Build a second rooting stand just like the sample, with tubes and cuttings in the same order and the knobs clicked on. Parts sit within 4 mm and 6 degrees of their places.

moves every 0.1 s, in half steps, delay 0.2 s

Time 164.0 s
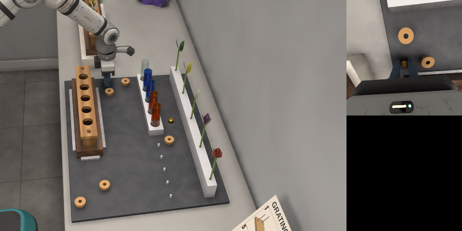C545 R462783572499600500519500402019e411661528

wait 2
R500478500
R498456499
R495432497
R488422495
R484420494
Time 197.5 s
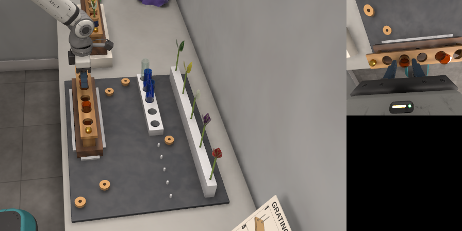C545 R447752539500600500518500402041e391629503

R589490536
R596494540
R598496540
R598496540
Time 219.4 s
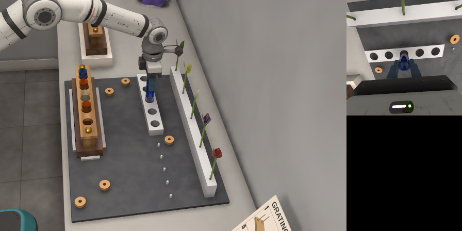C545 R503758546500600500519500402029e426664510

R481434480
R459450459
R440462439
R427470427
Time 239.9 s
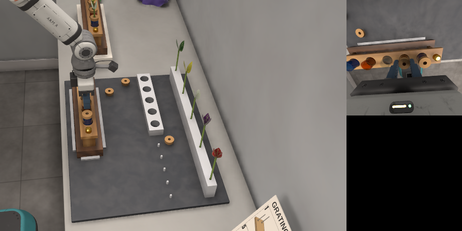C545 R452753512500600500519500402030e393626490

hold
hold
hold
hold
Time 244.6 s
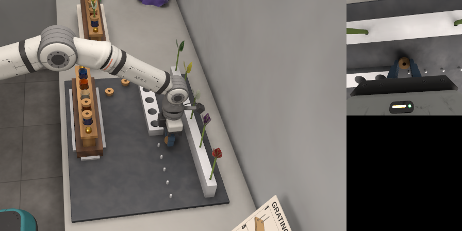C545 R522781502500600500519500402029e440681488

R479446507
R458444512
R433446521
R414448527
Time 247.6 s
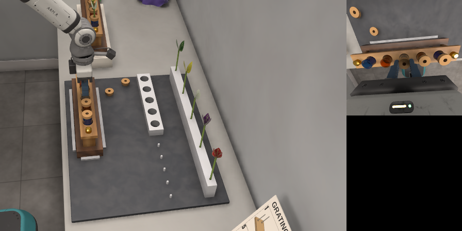C545 R449752525500600500519500402029e391627496

hold
R500504500
hold
R500504500500500500514
hold
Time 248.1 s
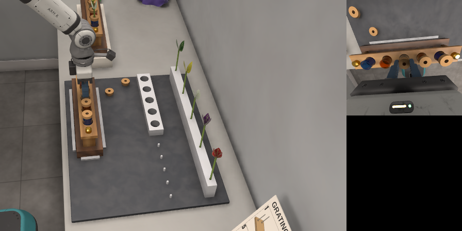C545 R449753525500600500519500402029e392627496

hold
hold
hold
hold
hold
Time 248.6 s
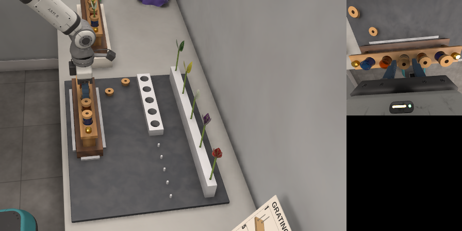C545 R449753525500600500519500402043e392627496

hold
hold
hold
R500484500
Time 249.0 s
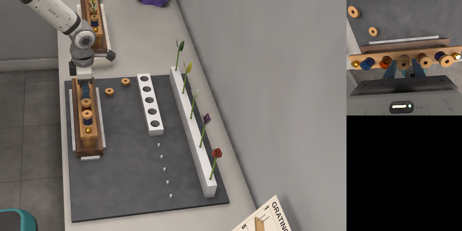C545 R449753525500600500519500402043e392627496

R500466502500500500503
R502456508
R505458513
R512472524
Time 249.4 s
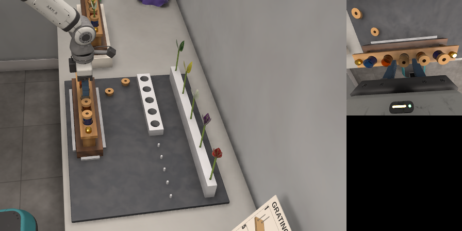C545 R449749525500600500519500402045e390626495

R518490533
R521512542
R526526549
R529544559
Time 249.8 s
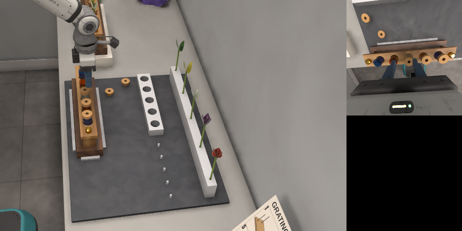C545 R452744531500600500519500402046e389626496

R533556566
R534566570
R536570570
R532572562
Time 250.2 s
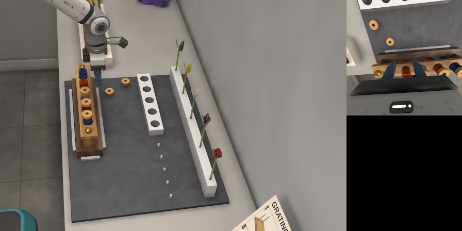C545 R458754544500600500519500402046e398633505

R528570555
R520558538
R510544522
R504526507
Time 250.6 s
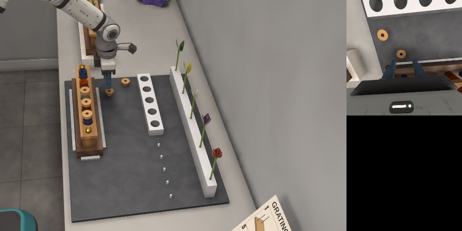C545 R465769556499600500519500402046e408647516

R500514502
hold
R500502498
hold
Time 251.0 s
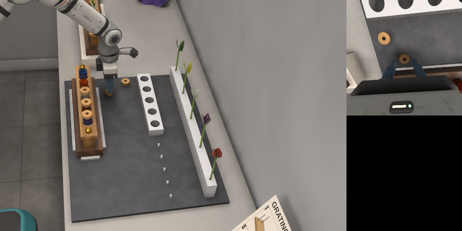C545 R466774558500600500519500402046e411652519

hold
hold
R500516500
R502532500
R502536500
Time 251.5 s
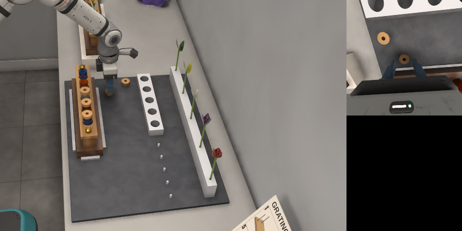C545 R466774558500600500519500402046e411652519

R502528500
R500514498
hold
hold
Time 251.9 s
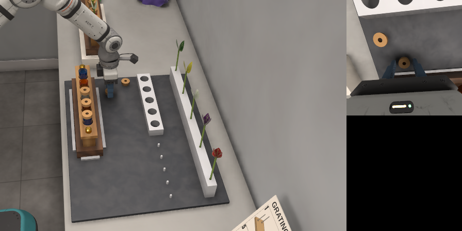C545 R466780558500600500519500402046e413655520

R500500500500500500460
R500500500500500500460
R500500500500500500460
R498498500500500500463
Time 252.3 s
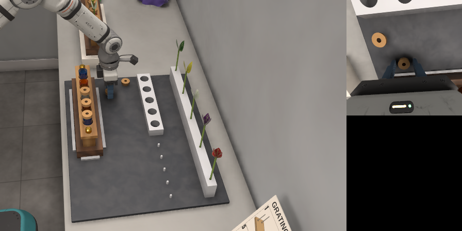C545 R466781558500600500519500402041e414656520

hold
hold
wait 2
R500480500
R500456500
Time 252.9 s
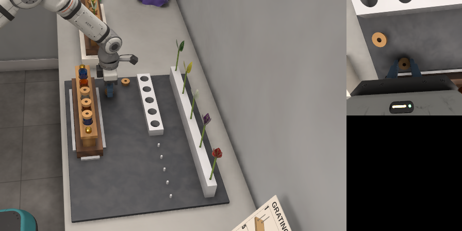C545 R466781558500600500519500402030e413656520

R494424499
R485404499
R476394502
R466398502
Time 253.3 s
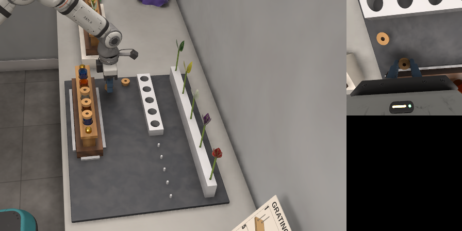C545 R466773558500600500519500402030e410651518

R459416500
R455436494
R445460485
R435474477
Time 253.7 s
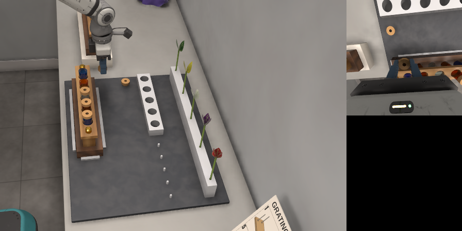C545 R459752558500600500519500402030e400638513

R437488476
R452496481
R475504490
R491508496
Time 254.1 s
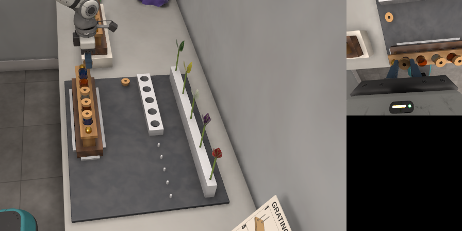C545 R447746554500600500519500402030e390630508

R498506500
hold
R500500500
hold
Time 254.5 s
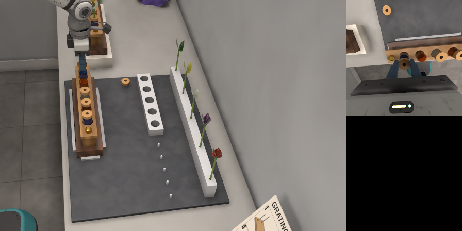C545 R443747553500600500519500402030e388629507

hold
R500508500
R500518502
R502522501
R502520500
R500516498
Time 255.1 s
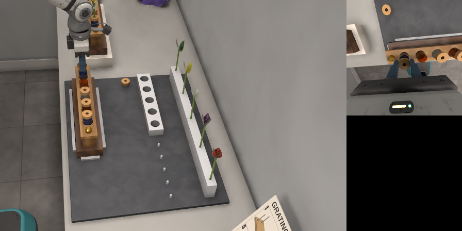C545 R444750553500600500519500402030e390630509

R498512500
R500508500
hold
R500502500
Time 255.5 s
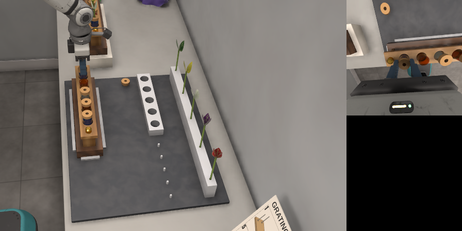C545 R444752553500600500519500402030e391631509

hold
R500502500500500500513
R500502500
hold
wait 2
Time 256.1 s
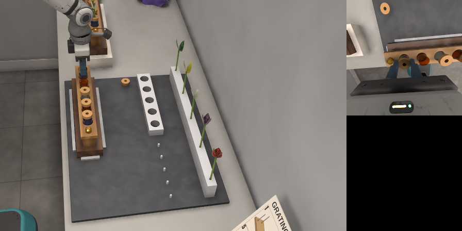C545 R444753553500600500519500402037e391631510

hold
hold
hold
hold
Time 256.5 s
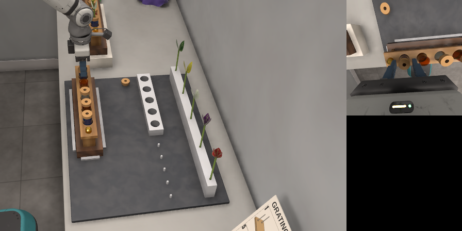C545 R444753553500600500519500402043e391631510

hold
R500486500
R502472501
R512470507
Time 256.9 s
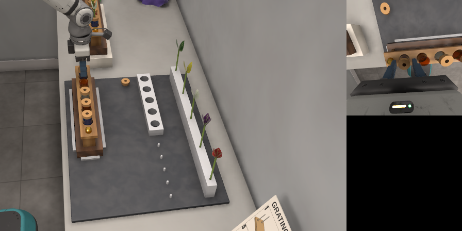C545 R444753553500600500519500402043e391631510

R524480513
R541502525
R555520532
R569538539
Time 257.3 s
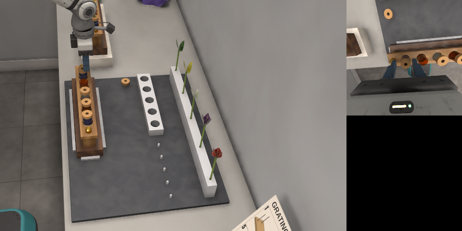C545 R447748555500600500519500402043e390631509

R578550543
R581558546
R579560546
R575562545
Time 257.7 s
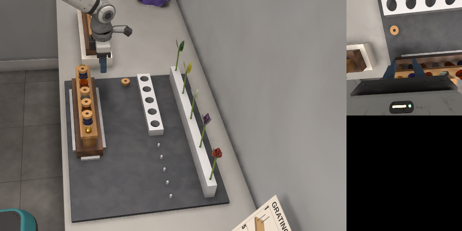C545 R462756563499600500519500402043e401641516

R568562541
R550554529
R531540517
R514524507
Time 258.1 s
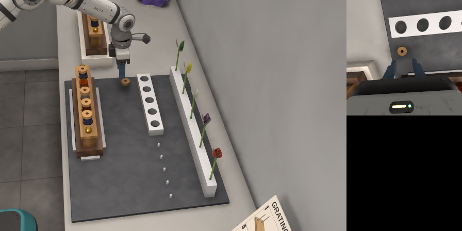C545 R477769572499600499519500402043e414659524

R505514503
hold
R500502500
hold
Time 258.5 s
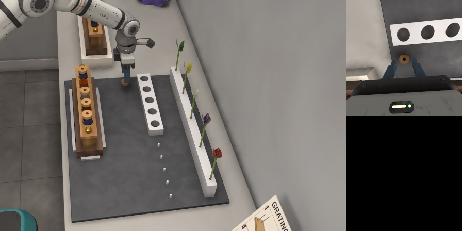C545 R480774573500600500519500402043e417666526

hold
hold
R498516500
R498532499
R500536498
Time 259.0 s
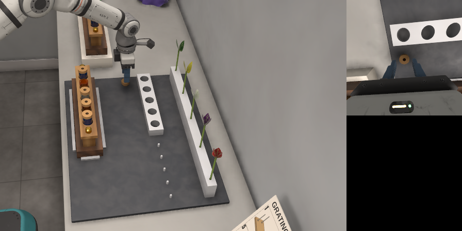C545 R480774573500600500519500402043e417666526

R502526500
R500514500
hold
hold
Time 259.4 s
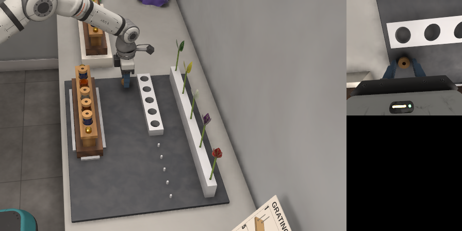C545 R480781573500600500519500402043e419670527

R500498500500500500460
R500498500500500500460
R500500500500500500460
R498500500500500500464
hold
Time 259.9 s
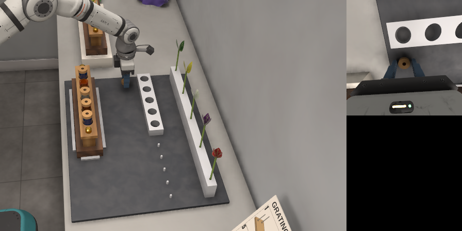C545 R480781573500600500519500402031e419670527

hold
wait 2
R500482498
R494464493
R477442475
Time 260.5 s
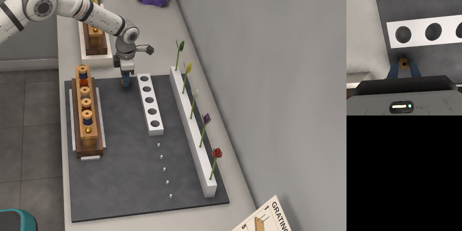C545 R480781573500600500519500402029e419670527

R458432457
R445426444
R439428437
R437430435
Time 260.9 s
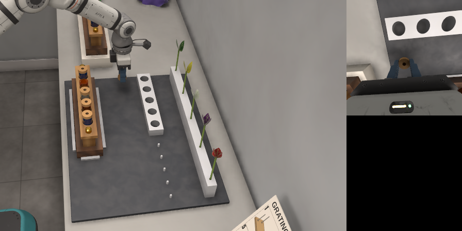C545 R475771569500600500519500402029e414659523

R434430434
R434432432
R434436434
R439448437
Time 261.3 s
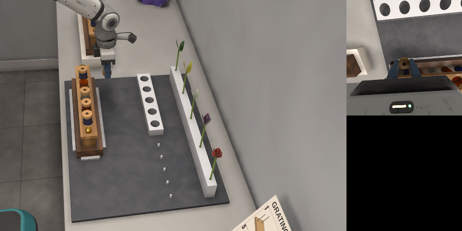C545 R462756555500600500519500402029e402640513

R445462445
R461486458
R475508473
R488516486
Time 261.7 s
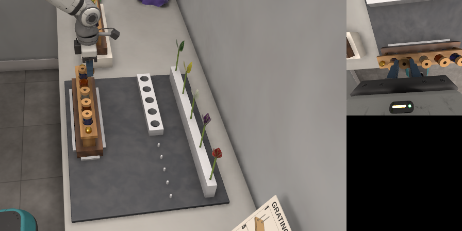C545 R448744541500600500519500402029e388627501

R497514497
hold
R500502500
hold
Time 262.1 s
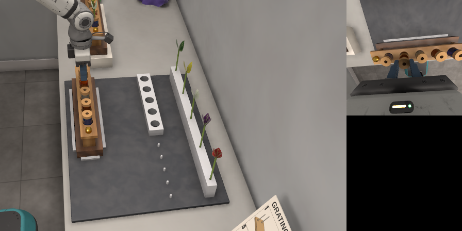C545 R446747539500600500519500402029e389627501

hold
hold
R500508500
R498516500
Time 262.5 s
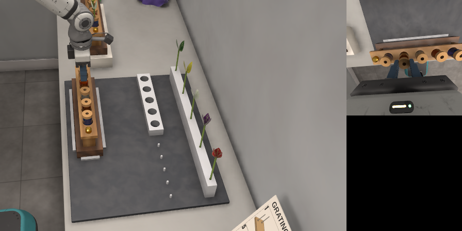C545 R446747539500600500519500402029e389627501

R498520500
R500520500
R500518500
R500514500
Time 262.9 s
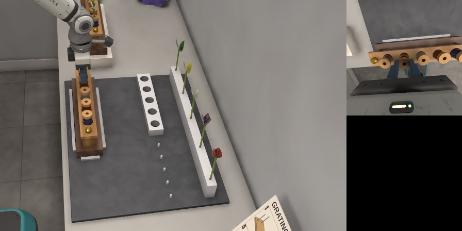C545 R446750539500600500519500402029e390628502

hold
hold
hold
R500504498500500500514
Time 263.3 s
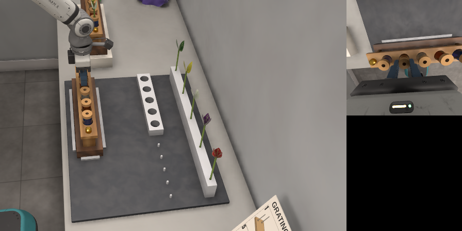C545 R446753539500600500519500402029e391629503

hold
hold
hold
hold
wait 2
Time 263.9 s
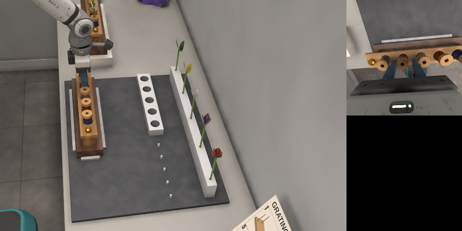C545 R446753539500600500519500402043e391629503

hold
hold
R500484500
R506470501501504498479
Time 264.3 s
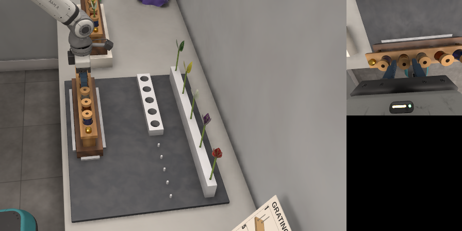C545 R446753539500600500519500402043e391629503

R533464500501510489500
R564472499503516481500
R588480499502520475500
R598488497502524473500
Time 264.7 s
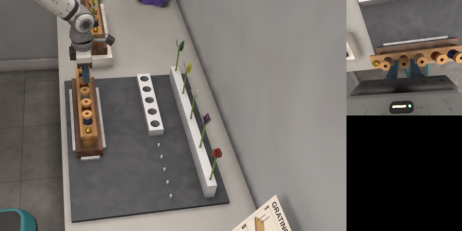C545 R450748539505600501514500401027e390627501

R602492496501524471500
R604494495501524469500
R604494495499524469500
R605492493497524470500
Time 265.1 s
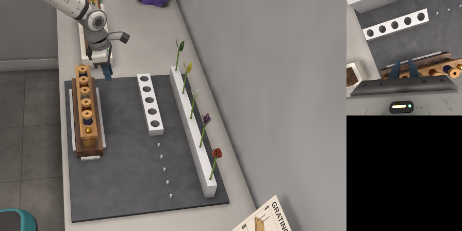C545 R471745538524597499498500400022e394630501

R605494491497524470500
R604496487495524470500
R603500483493524471500
R602502479492524469500
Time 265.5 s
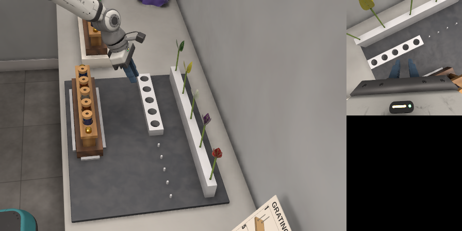C545 R493744536543590492480500402022e401635504

R599504474490524469500
R595506468489524472500
R594510463489524472500
R587512460489524474500
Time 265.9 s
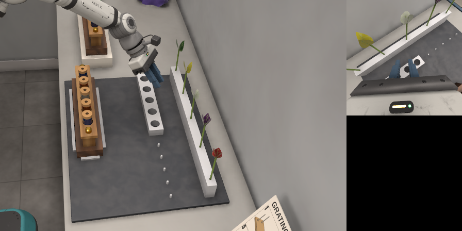C545 R513744531557579477464500407022e411645508

R568512467490518478500
R546508476492512485500
R525504484494508491500
R512502491
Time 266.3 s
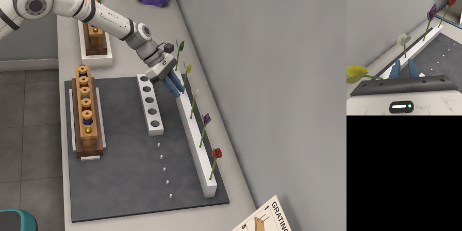C545 R530747524565567463450501413022e421657510

R505502497
hold
hold
hold
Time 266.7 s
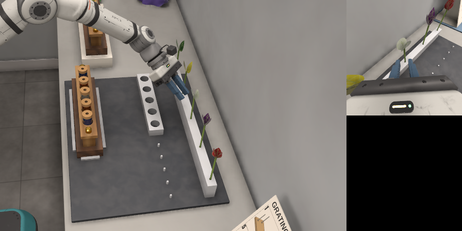C545 R532747522565564460448500415022e423661511

hold
R508502492501500498500
R519506483503500497500
R527510477
R532512478
R527510485
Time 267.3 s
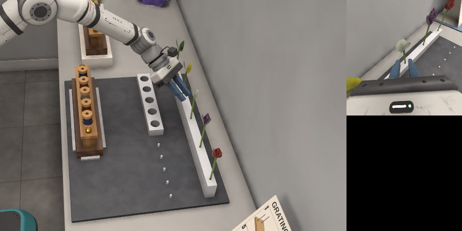C545 R534748521566564461448502415022e424662510

R520506489
hold
hold
hold
